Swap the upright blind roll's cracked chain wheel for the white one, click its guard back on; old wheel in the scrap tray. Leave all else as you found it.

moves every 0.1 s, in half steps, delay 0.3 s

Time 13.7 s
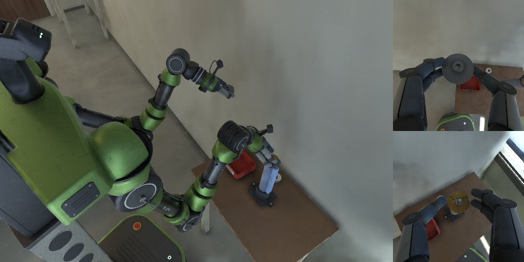C548 R560699393570570489501484401045t500469646i512531647m488531647e478725352 L522671453562569537551500414047t500532644i512468646m488467646e432703430

Rt500523491i500485495m500480494
Rt500529488i500481493m500475492
Rt500524491i500488496m500478494
Rt500521493i500495499m500478494
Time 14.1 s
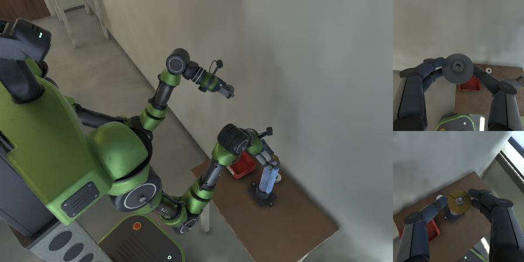C548 R560701393571570489501484401039t500472645i512525646m488530647e476726351 L522671453562569537551500414047t500532644i512468646m488467646e432703430

Rt500517495i500502501m500480495
Rt500513496i500504502m500483496
Rt500511497i500506502m500486497
Rt500508498i500506502m500487497
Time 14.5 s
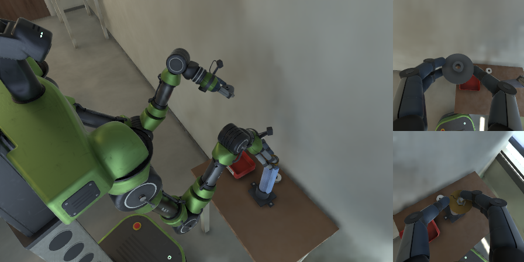C548 R560701393570570489501483401029t500475644i512511642m488531647e476726351 L522671454562569537551500414047t500532644i512468646m488467646e432703430

Rt500507499i500505502m500488498
Ri500503501m500487497
Rt500509498i500501500
hold
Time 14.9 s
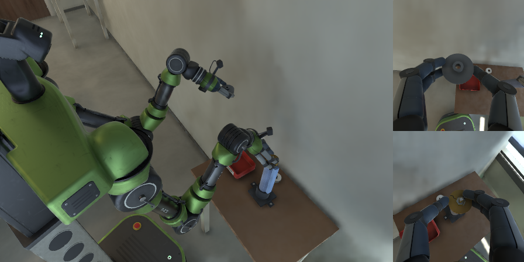C548 R560701393570570489501484401033t500474645i512518644m488531647e476726351 L522671453562569537551500414047t500532644i512468646m488467646e432703430

Rm500488498
R499496498
R499486498
R497472497t500511497
R496452499t500510497
R495438503
R486434523500496500500
